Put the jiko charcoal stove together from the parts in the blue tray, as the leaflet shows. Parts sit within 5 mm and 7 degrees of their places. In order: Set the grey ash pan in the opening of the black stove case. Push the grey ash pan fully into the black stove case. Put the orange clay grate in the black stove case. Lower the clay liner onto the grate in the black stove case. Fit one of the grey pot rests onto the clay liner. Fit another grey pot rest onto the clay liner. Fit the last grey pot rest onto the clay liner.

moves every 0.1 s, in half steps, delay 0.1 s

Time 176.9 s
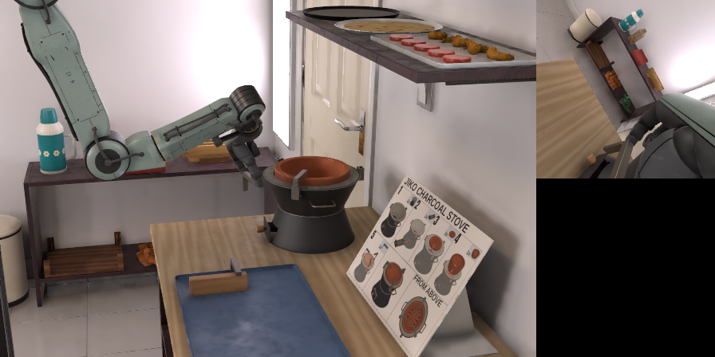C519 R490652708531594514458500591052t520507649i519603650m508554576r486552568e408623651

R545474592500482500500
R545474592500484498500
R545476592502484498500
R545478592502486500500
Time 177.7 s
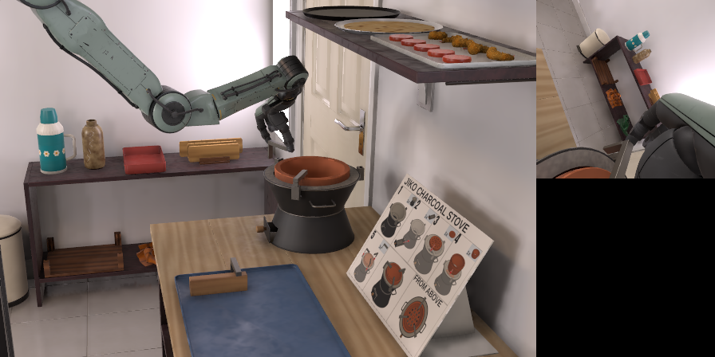C519 R509643750526594521438500579052t520507649i519603650m508554576r486552568e440602675

R528508556
R517516534
R509514515
hold
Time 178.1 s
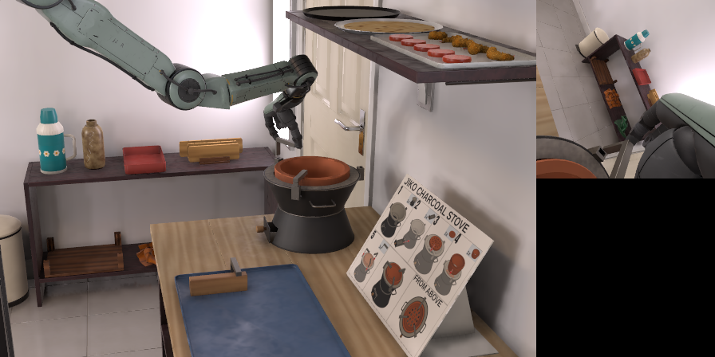C519 R514645761526594522437500577052t520507649i519603650m508554576r486552568e448590684

hold
hold
R500502498498500502500
R502506498
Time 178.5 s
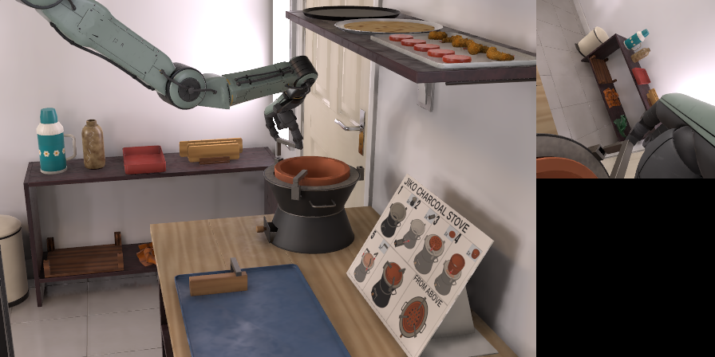C519 R514646761526594522437500578052t520507649i519603650m508554576r486552568e448590684

R502508500498500502500
R500510500
R500510500
R498510498
